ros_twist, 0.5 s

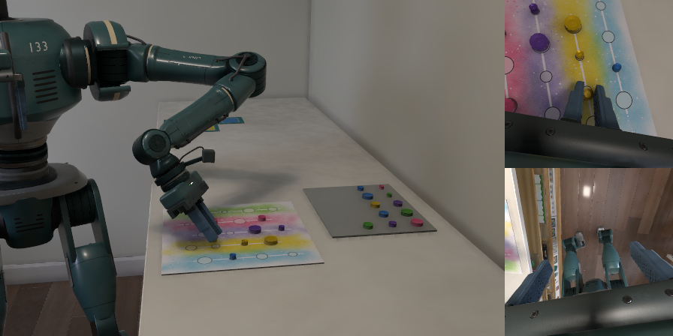R 347 -60 281, 0 0 -100, 0 -100 0, 110. L 413 316 33, 38 44 -81, 75 -66 0, 15. Base. Camera 1334 -53 510, -85 42 -33, 45 90 0

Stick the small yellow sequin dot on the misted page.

right_twist: {linear: {x: 0.000, y: 0.000, z: 0.000}, angular: {x: 0.00, y: 0.00, z: 0.00}}
right_gripper: {position: 0.110}
left_twist: {linear: {x: 0.006, y: 0.007, z: -0.024}, angular: {x: 0.00, y: 0.00, z: 0.00}}
left_gripper: {position: 0.025}
cmd_vel: {linear: {x: 0.000, y: 0.000}, angular: {z: 0.000}}
